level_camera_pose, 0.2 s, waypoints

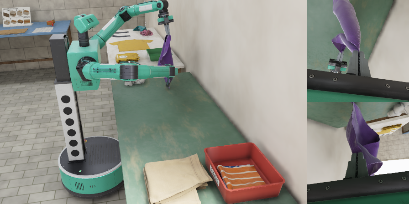R 95 757 2003, 4 35 94, -100 1 3, 2. L 96 529 2204, 19 96 -22, 97 -15 19, 2. Base. Camera 968, -1 45 89, 100 3 0
R524689751504535594400501503002 L524632801519596478597485519002 B500500500

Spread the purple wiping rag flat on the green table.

R528684740496543590400501495002 L525636801522591466597484518000
